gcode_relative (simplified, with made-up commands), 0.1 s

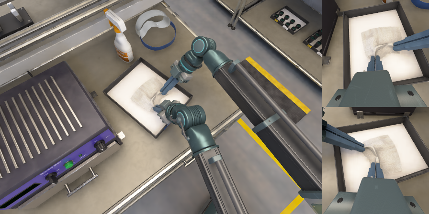R 821 -275 925, 23 57 -78, 93 -37 0, 2. L 794 -199 924, 61 -7 -79, -11 -99 0, 2. Camera 593 12 1628, 25 -29 -92, -76 -65 0

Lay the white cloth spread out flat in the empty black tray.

T1 G91 G1 X0.0 Y0.0 Z-1.2 A-0.4 B0.3 C0.0 S13.5
T2 G91 G1 X-0.3 Y0.0 Z-1.1 A0.0 B0.6 C0.0 S13.4
